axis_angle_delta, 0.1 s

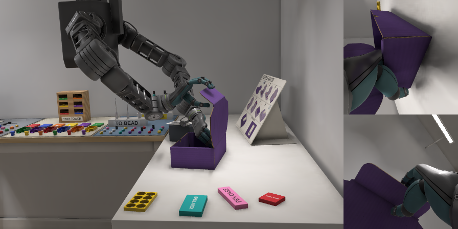R 503 -282 244, 94 -19 -27, 27 -4 96, 55, tips 15 11 125, 20 81 126, 4 81 125, -13 81 122. L 524 -162 33, 77 -5 -63, 15 98 10, 31, tips 15 -22 124, 20 -69 125, 3 -68 125, -13 -66 121. Base. Camera 565 -1689 422, -14 98 -17, 99 13 -5

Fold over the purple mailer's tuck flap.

right position: 0.0 0.0 0.0; gripper: 8.5; thumb: 0.0 -1.3 0.0; index: 0.1 1.6 0.0; middle: 0.0 1.6 0.0; ring: 0.0 1.7 -0.1
left position: 0.0 0.0 0.0; gripper: 2.9; thumb: 0.0 -0.3 0.1; index: 0.1 0.0 0.0; middle: 0.0 -0.1 0.0; ring: 0.0 -0.3 0.0
base: 0.0 0.0 0.0
